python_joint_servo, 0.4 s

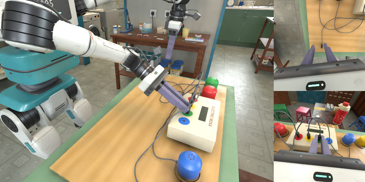R joints 89 -1 -117 79 33 -70 109, 648 30 874, 84 -5 -54, -6 -100 0, 13. L joints 113 50 -121 81 -70 85 -149, 500 352 935, -10 -1 -100, 10 -99 0, 40. Torso joints 337. Base. Camera 677 -427 1204, -35 77 -53, 91 41 -1
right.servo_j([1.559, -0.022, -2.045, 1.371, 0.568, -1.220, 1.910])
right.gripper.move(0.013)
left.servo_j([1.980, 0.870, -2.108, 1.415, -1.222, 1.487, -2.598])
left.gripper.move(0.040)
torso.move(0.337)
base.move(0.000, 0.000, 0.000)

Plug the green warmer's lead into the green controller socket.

right.servo_j([1.559, -0.032, -2.066, 1.364, 0.566, -1.213, 1.930])
right.gripper.move(0.028)
left.servo_j([1.970, 0.870, -2.111, 1.415, -1.226, 1.476, -2.598])
torso.move(0.342)
